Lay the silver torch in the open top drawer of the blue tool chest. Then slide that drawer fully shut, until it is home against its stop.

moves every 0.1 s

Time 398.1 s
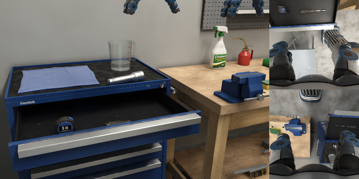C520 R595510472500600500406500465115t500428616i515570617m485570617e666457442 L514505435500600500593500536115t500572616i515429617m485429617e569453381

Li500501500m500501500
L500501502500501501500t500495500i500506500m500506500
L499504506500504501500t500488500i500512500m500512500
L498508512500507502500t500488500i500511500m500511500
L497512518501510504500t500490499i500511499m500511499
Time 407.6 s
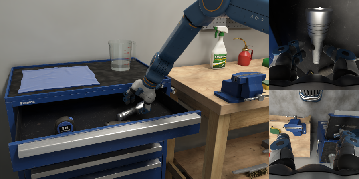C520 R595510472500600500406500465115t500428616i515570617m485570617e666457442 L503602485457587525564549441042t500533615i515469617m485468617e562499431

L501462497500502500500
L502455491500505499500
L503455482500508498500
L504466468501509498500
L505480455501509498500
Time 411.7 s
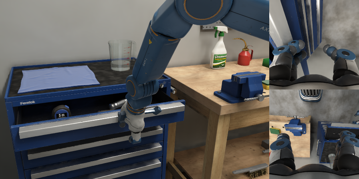C520 R595510471500600500406500465115t500428616i515570617m485570617e666457442 L497604437484589544532547418042t500533615i515469617m485469617e532497371

L482499548e495523526
L482499547i499495501e497523527
L482499546m500495501e498525528
L483498544e500525528
L486498538e502522525
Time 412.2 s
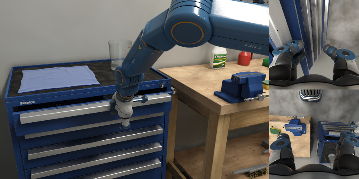C520 R595510472500600500406500465115t500428616i515570617m485570617e666456442 L488604461484589543532546417043t500533615i515468617m485468617e530510385

L488498530e502520522
L491498523e503515517
L493498518e503513512
L495499514i500497501e502511512
L497501509i501500500m500501500
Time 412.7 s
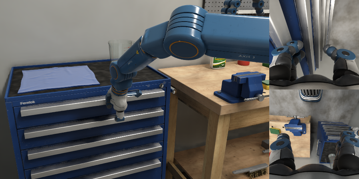C520 R595510472500600500406500465115t500428616i515570617m485570617e666457442 L483604473484589543532546417045t500533615i514466618m485465618e532519394

L498499506i501502500
Lm499500500
Lm499498500
Li500497500
Lt500503500i500494500m499494500
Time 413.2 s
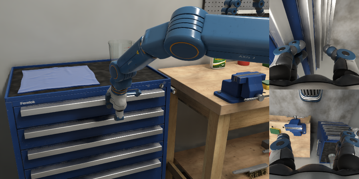C520 R595510471500600500406500465115t500428616i515570617m485570617e666457442 L483604473483588544532547418040t500533615i515471617m485470617e532519394

L501500498t500508501i500487500m499487501
L504499492t500513500i501479499m499478500
L507496483t500511500i501478499m500478499
L510492473i501481499m500481499
L513487466i500496500m500495500
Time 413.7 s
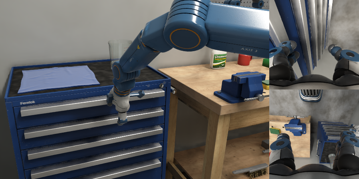C520 R595510472500600500406500465115t500428616i515570617m485570617e666457442 L486601465483588544532547418075t500546616i516448617m484448617e531512389

L514482464500500500500i500503500m500503500
L512482467i499506501m500507501
L510483473
L508488481
L505492489i500502500
